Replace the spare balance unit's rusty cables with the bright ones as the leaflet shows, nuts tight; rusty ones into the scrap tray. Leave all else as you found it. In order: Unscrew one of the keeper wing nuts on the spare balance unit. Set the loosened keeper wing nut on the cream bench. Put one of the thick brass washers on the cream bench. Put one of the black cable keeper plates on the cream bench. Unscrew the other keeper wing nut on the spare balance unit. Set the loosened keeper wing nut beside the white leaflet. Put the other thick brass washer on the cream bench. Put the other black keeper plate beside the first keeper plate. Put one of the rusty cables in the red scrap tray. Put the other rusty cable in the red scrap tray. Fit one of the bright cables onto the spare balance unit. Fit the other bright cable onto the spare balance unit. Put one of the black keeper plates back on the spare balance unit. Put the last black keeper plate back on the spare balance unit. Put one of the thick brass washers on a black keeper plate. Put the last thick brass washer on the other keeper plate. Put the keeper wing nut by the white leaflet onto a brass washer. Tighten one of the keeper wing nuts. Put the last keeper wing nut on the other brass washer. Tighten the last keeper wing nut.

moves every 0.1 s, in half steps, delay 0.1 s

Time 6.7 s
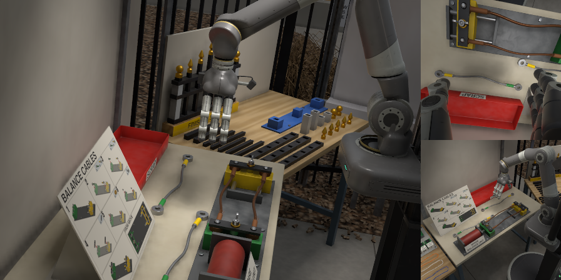C522 R527665698500600500495500400152t500408676i530590678m500590678r470590678e611544688

hold
R500506500
R500520500e500518500
R500534500e501536499
R500538500e503542500
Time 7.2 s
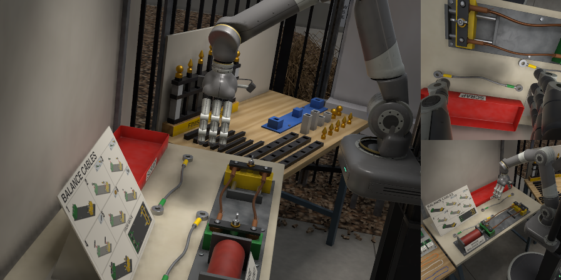C522 R527668698500600500495500400152t500408676i530590678m500590678r470590678e610545688

R500530500e503536500
R500518500e503520500
hold
hold
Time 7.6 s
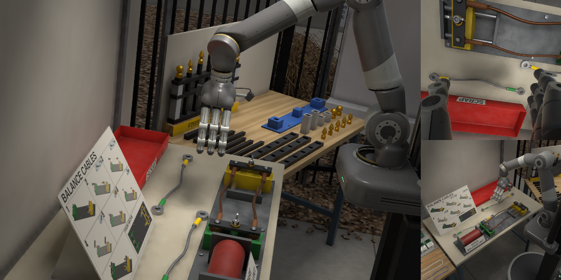C522 R527674698500600500495500400152t500408676i530590678m500590678r470590678e611553688

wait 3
Ri500503499r500503499
Ri500513494r500513494
Ri500520490r500520490
Ri500528482r500528482
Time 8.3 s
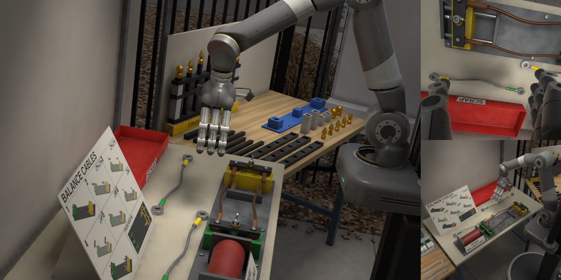C522 R527674698500600500495500400152t500408676i530592678m500590678r470592678e611553688

Ri500522485r500522485
Ri500515489r500515489
Ri500507494r500507494
hold
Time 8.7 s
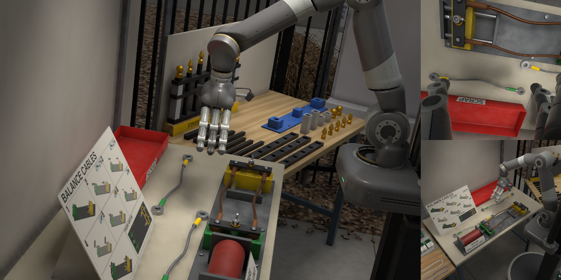C522 R527674698500600500495500400152t500407676i530620661m500590678r470620661e611553688

Rt500501500i500501499m500499500r500501499
R506500502500516500500t500509500m500491500
R517502505503540500500t500512500m500488500
R524504506503556500500t500511500m500489500
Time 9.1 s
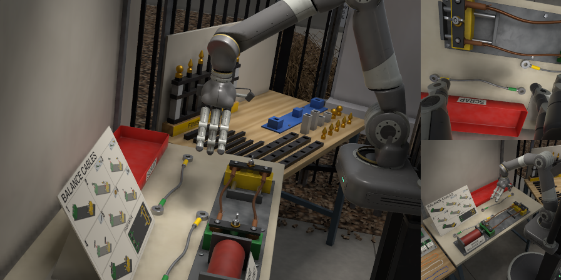C522 R527674698500600500490500401152t500410676i530622660m500587679r470622660e611553688

R526504504501560499500t500509499m500490499
R524504506501560499500t500508499m500489499
R524504506503558497500t500507500m500489500
R523504507503558497500t500506500m500488500
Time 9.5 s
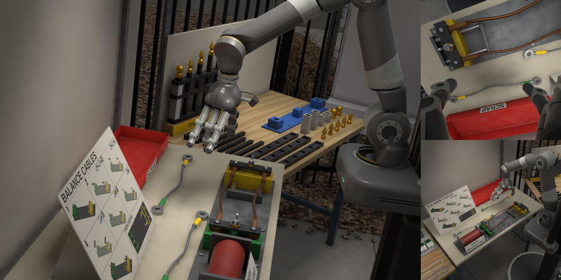C522 R533675699501600502447502415126t500423676i530623659m500572678r470623659e614551686

R524504506501560499500t500507500m500488500
R526504507501560499500t500508500m500488500
R524504506503560497500t500508500m500488500
R524504506501560496500t500509500m500490500
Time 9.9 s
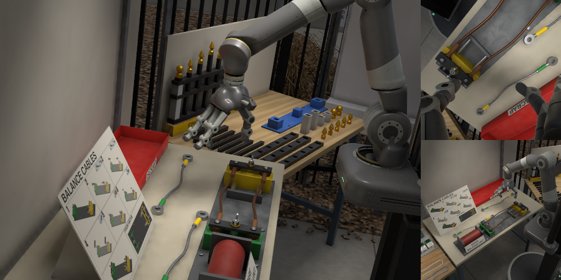C522 R538675701503600502414504448104t500430676i530623659m500558678r470623659e616551685

R523504507500558497500t500509500m500495500
R523504507500558497500t500509500m500496500
R526504507500560497500t500510499m500498500
R524504506500560497500t500510500
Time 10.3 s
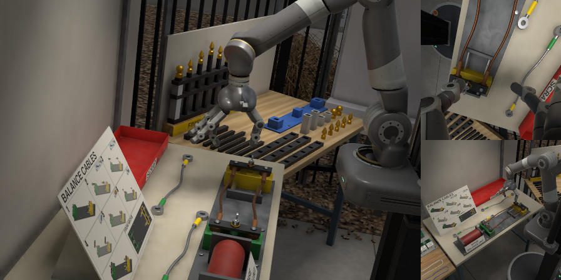C522 R544676702506600500400506493086t500439676i530623659m500549678r470623659e618550685

R526504507500560497500t500500499m500496500
R526504507500560497500t500507500i500499500m500485498r500499501
R523502507500558497500t500501500i500502498m500498500r500502498
R524504506497558497500t500509500i500500499m500492499r500500499
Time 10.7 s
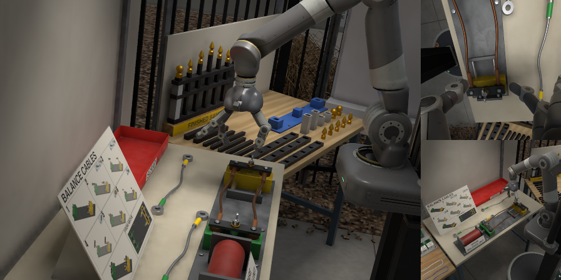C522 R549677703507600497406508534077t500446676i530623659m500546678r470623659e621549685

R526504507497560497500t500502500i500505496m500508501r500503497
R525504508499560499500r500504496
R526504507499560499500r500505496
R524504506499560499500i500504496r500505496
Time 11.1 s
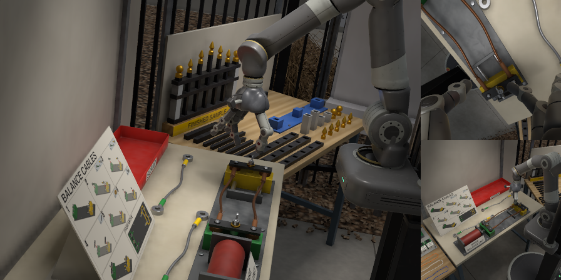C522 R555678705506599492437510577070t500451676i530621661m500544678r470621661e624548685

R526504507499558499500i500503497
R526504507497558500500i500503497m500501500
R523504507497556500500i500504496
R522502506497554500500
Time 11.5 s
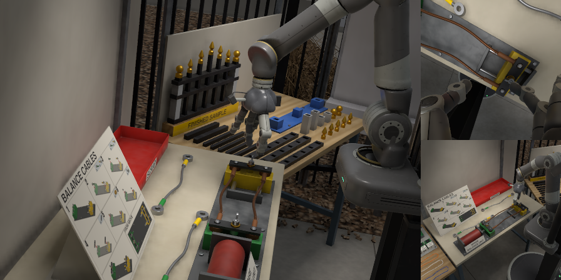C522 R561679706502599488478512597073t500450676i530622660m500547678r470624658e629547686

R522502506497550500500
R516502503499534499500i500503497
R507502501499514499500
R500500500500502500500
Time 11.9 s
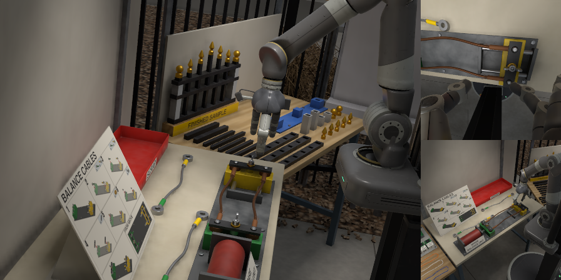C522 R565680708498599486514514598074t500450676i530622660m500547678r470623658e634546686

R500500500
Ri500503497
R499506501
R498518506
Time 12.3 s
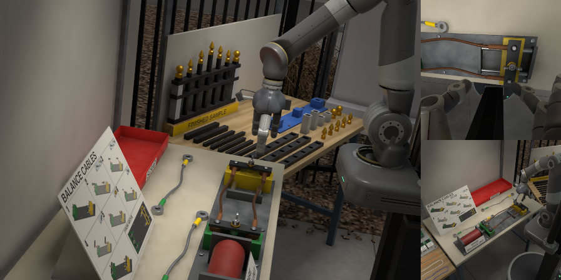C522 R565680708498599486515514598074t500450676i530621660m500547678r470623658e634546686

R498528509i500503497
R498536509
R500540506
R501538501i500503497
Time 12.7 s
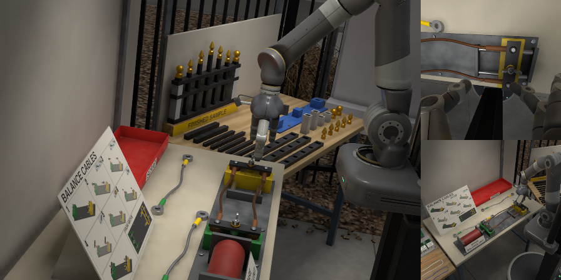C522 R564686709498599486515514598074t500450676i530619662m500547678r470623658e628548687

R500528500
R500516500i500503497
R495506509i500503497
R487502523
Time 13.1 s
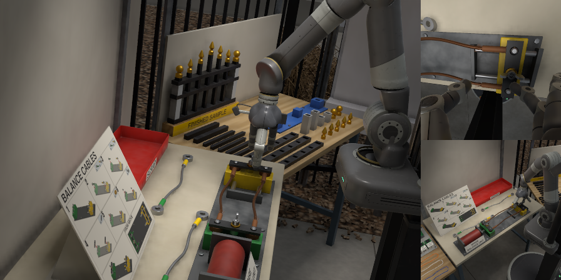C522 R564692709498599486515514598074t500450676i530618663m500547678r470623658e622549688

R476500524
R464500514
R459498498i500506495
R459498483
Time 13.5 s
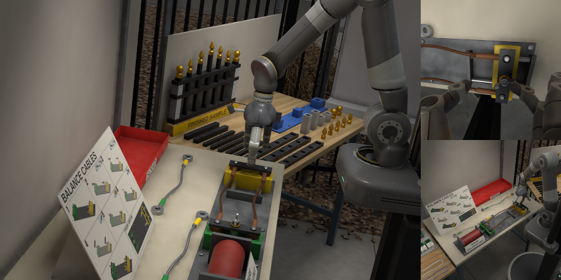C522 R560693713498599486515514598074t500450676i530615665m500547678r470623658e617550689

R470500471
R485500463i500505496
R502498462i500505496m500496500
R516498464i500505496m500495500
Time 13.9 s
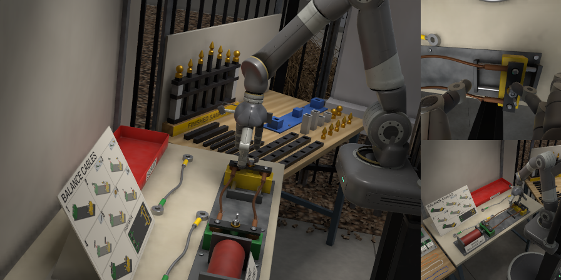C522 R553692708498599486515514598077t500450676i530619662m500551678r470623658e615551687

R530500476i500504496m500494500
R540500488i500503497
R543500503m500495499
R541500517
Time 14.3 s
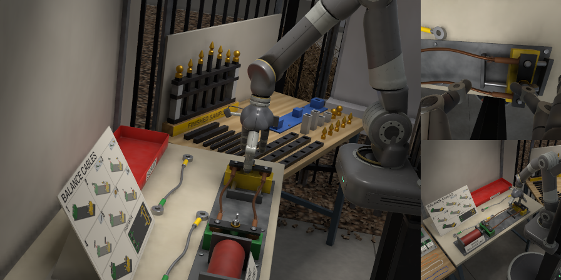C522 R559692702498599487515514598073t500450676i530623658m500547678r470623658e620549686

R530502529
R517502539m500503501
R501502541m500506501
R484500536m500508501
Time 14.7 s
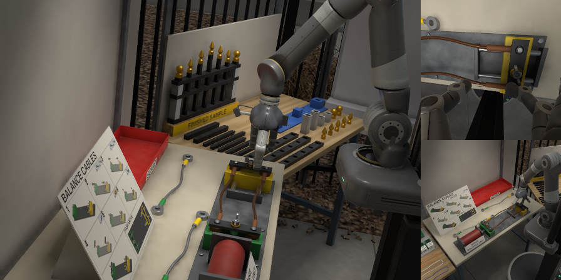C522 R565692708497599486515514598067t500450676i530624657m500540677r470623658e624549687

R469500526m500509501
R461500514m500509501
R457500500m500507501
R459500483m500504500
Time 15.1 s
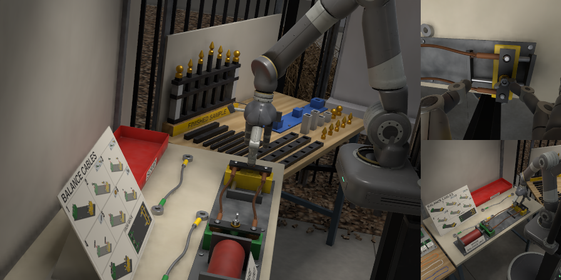C522 R561692713498599486515514598073t500450676i530625657m500546678r470623658e618550689

R470500471
R485500463m500497500
R501498463m500495500
R515498465m500493500
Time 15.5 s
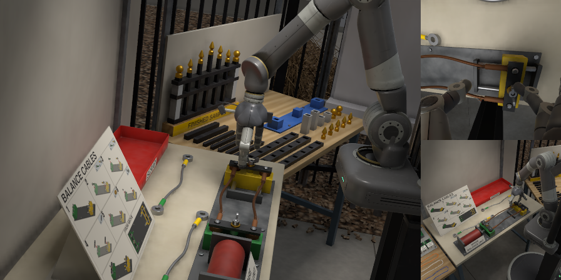C522 R553692708498599486515514598082t500450676i530625657m500555678r470623658e615551687

R528500474m500491500
R539500486m500490500
R544500502m500491499
R544500517m500494499
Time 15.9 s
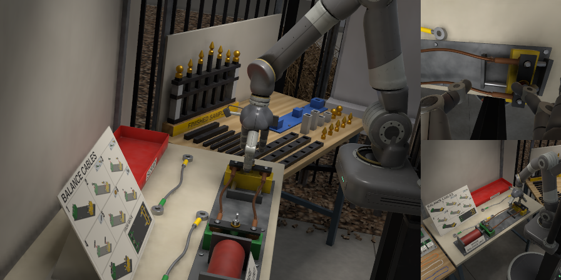C522 R557692703498599487515514598077t500450676i530625657m500551678r470623658e620549686

R533502529
R519502538m500502501
R502502540m500506501
R485502538m500508501
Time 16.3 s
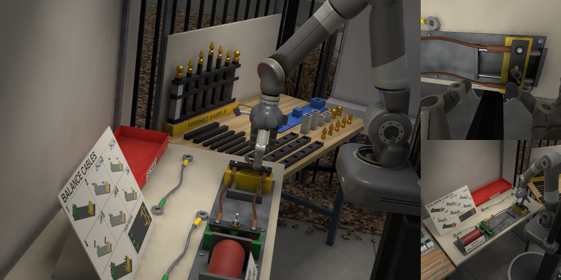C522 R565692708497599486515514598065t500450676i530625657m500539677r470623658e624548687

R470502527m500510501
R460500515m500511501
R456498498m500510501
R459500483
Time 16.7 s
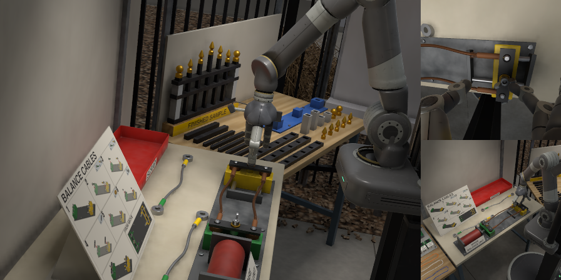C522 R561692713498599486515514598071t500450676i530625657m500545678r470623658e618550688

R470500471
R484500464m500498500
R501500463m500495500
R516500466m500493500
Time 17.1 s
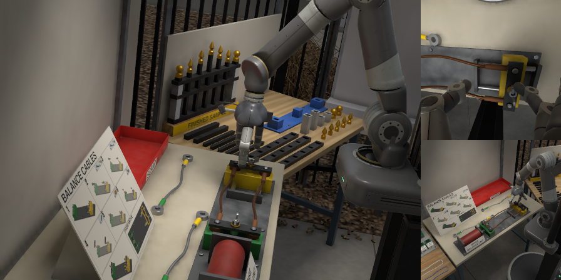C522 R553692708498599486515514598082t500450676i530625657m500555678r470623658e615551687

R530500476m500491500
R539498486m500490500
R544498502m500491499
R544500517m500494499
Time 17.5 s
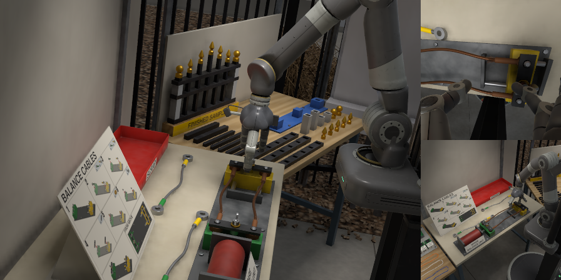C522 R558692703498599487514514598075t500450676i530625657m500549678r470623658e621549686

R532502531
R517502539m500502501
R502502540m500506501
R487502536m500508501
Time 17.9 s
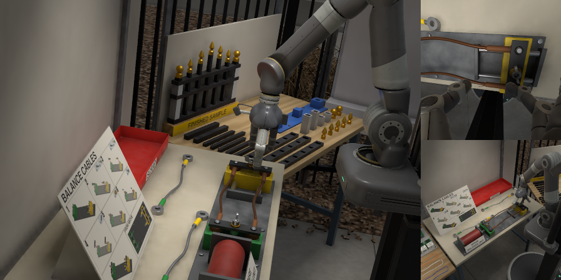C522 R565691708497599486515514598065t500450676i530625657m500539677r470623658e624548687

R470502527m500510501
R460502515m500511501
R456498498m500510501
R459498483
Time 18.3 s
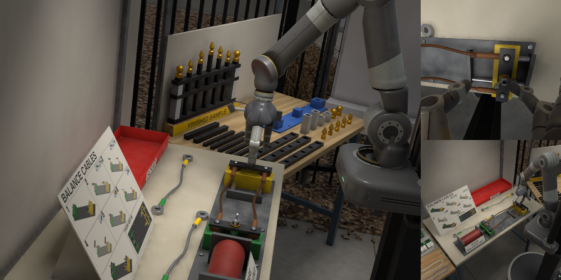C522 R561692713498599486515514598071t500450676i530625657m500545678r470623658e618550688

R470500471
R484500464m500498500
R501500463m500495500
R518500465m500493500
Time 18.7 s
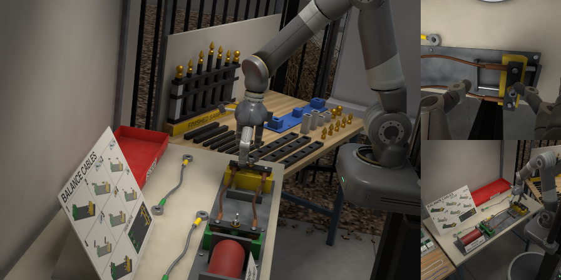C522 R554691709498599486515514598082t500450676i530625657m500555678r470623658e615551687

R530500473m500491500
R539498486m500490499
R543500503m500491499
R542500519m500495499
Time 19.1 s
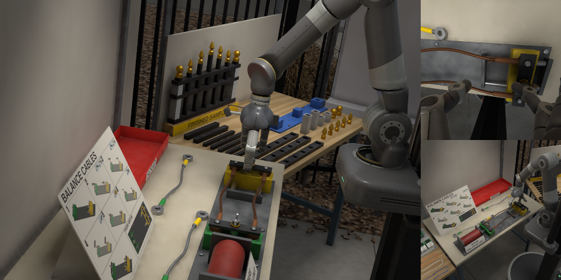C522 R558691702498599487514514598075t500450676i530625657m500549678r470623658e621549685

R532502531
R519502538m500502501
R502502540m500505501
R485502538m500508501
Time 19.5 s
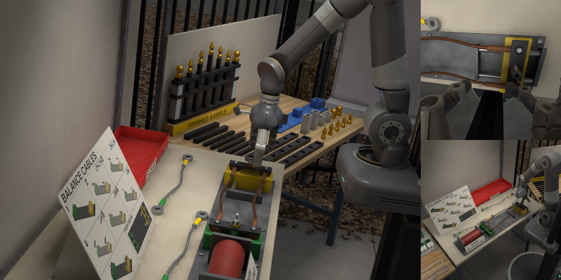C522 R565691707497599486514514598066t500450676i530625657m500540677r470623658e624548687

R470502527m500509501
R460500515m500510501
R457500497
R462500482m500501500
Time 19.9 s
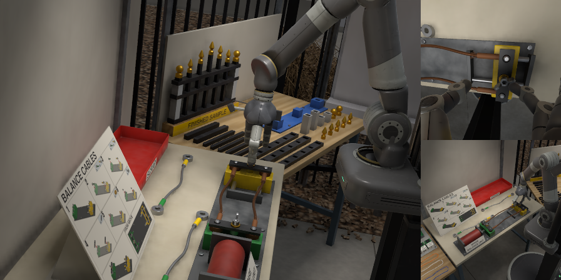C522 R559691713498599486515514598074t500450676i530625657m500547678r470623658e618550688

R476500482m500499500
R495500490
R504500498
Rm500499500
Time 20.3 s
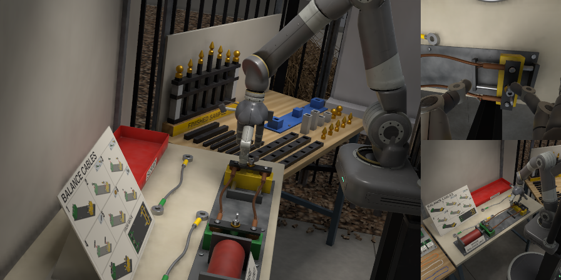C522 R554691710498599486515514598075t500450676i530625657m500549678r470623658e615551687

hold
hold
hold
R504494504503494500500t500505494m500495495r500501499
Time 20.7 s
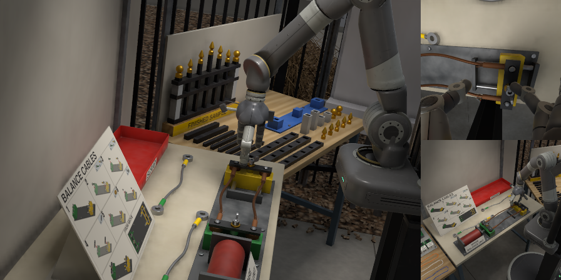C522 R555691710498599486515514598075t500450676i530625657m500548678r470623658e616551687

R508492509506488500500
R511494515508484499500t500506493m500494493
R512498519510480498500t500505492m500496492r500502498
R513504522510480498500t500505493m500496493
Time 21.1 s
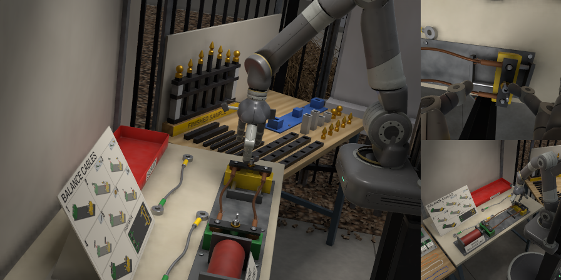C522 R556690712499599490507510599064t500455671i530625657m500542673r470623659e617550687

R514508520510480501500t500503494m500496493
R512512519510480501500t500502496m500496492
R512514516508482499500t500501497m500496494
R509516514506488500500t500501497m500496496
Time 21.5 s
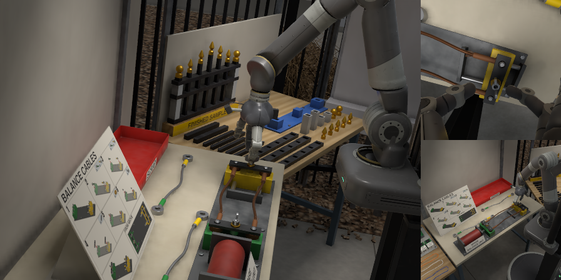C522 R559691717500600496493504600053t500461663i530625657m500537665r470622659e618550687

R506516511506490500500t500502496m500495499
R505516507504494501500t500503498m500495500
R503516503501496501500t500503499m500495500
R501514501t500503500m500495500
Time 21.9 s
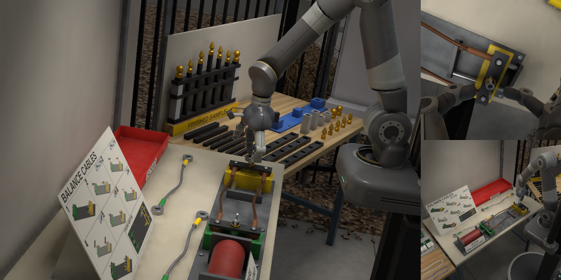C522 R561695720500600501483499599044t500463658i530625657m500531660r470622659e616551687

R500510500t500503500m500495500
R500506500m500495500
Rt500506500m500495500
Rm500495500
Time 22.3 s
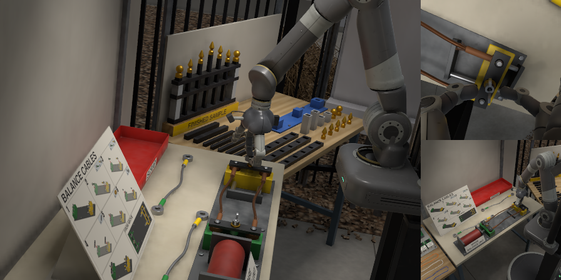C522 R561698720500600501482499598035t500467658i530625657m500525660r470622659e614551688

Rt500505500m500495500
Rt500504500m500495500
Rt500504500m500495500
Rt500504500m500495500
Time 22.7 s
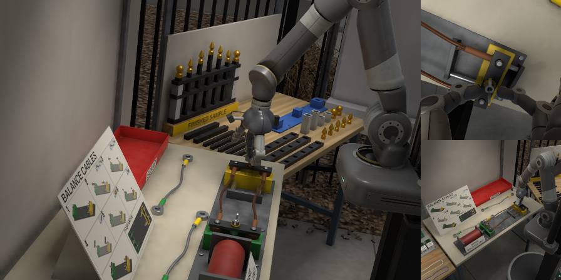C522 R561698720500600501482499598026t500471658i530625657m500520660r470622659e614551688

Rt500505500m500495500
Rt500505500m500495500
Rt500505500m500495500
Rt500505500m500500501
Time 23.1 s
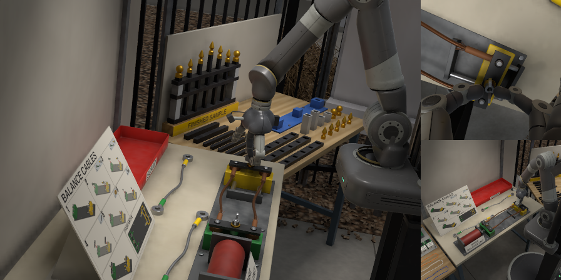C522 R561698720500600501482499598014t500476658i530625657m500514660r470622659e614551688

R501500499t500505500m500501500
R500498497t500505499
Rt500501498m500496498r500502498
R500498500t500502497i500495504m500491495r500499500
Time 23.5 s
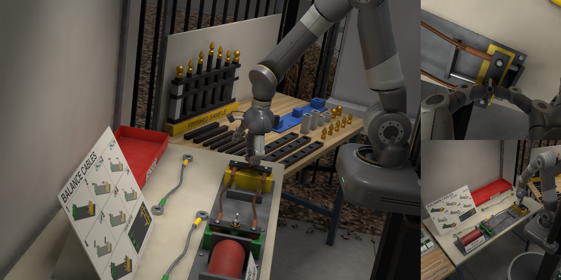C522 R561698720500600501482499598010t500481659i530625657m500515661r470622659e614551688

Rt500505497i500493506m500486493r500496504
R500496500t500506497i500493506m500486493r500493506
Rt500507496i500492506r500493505
R501492499i500492506r500493505
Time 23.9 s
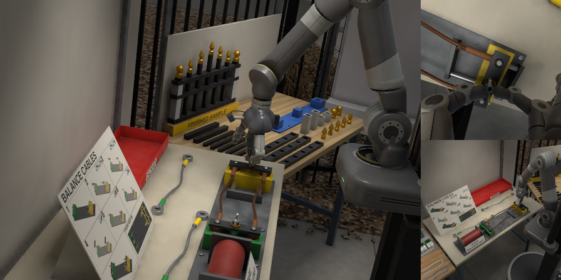C522 R561697720500600501482499598010t500480658i530619662m500513660r470617664e615551688

R500488500i500492506r500493505
R500482500i500492505r500493505
R500480500i500492505r500494504
R500482500i500492505r500498501
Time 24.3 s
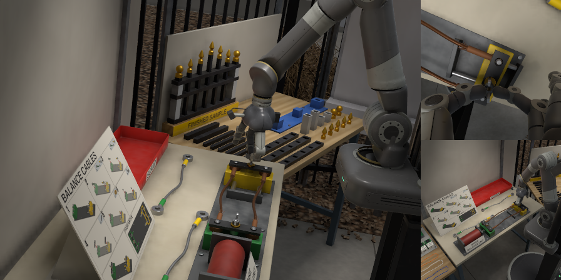C522 R561695720500600501482499598010t500480659i530610669m500513660r470609670e617550687

R500488500i500492505r500501499
R500494500501500499500i500493504r500499500
Ri500496502r500497502
hold
